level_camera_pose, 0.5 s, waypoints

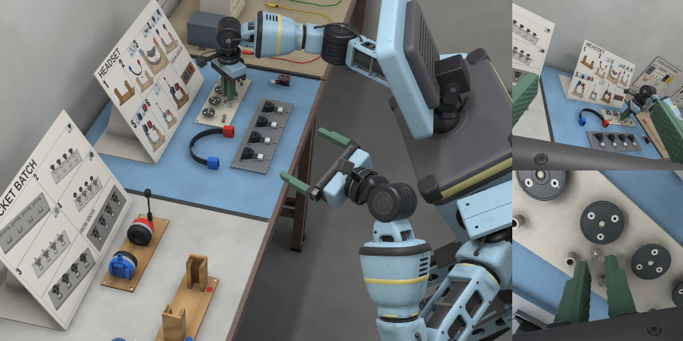R -44 1315 1854, 0 100 0, -60 0 80, 15. L 125 957 1148, -72 7 69, 63 -36 69, 110. Base. Camera 1350, 2 66 75, 100 -3 0
R489829713500600500440500580015 L531739537428507569563464569110 B500500500

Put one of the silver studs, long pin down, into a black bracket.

R488833713500600499441500581015
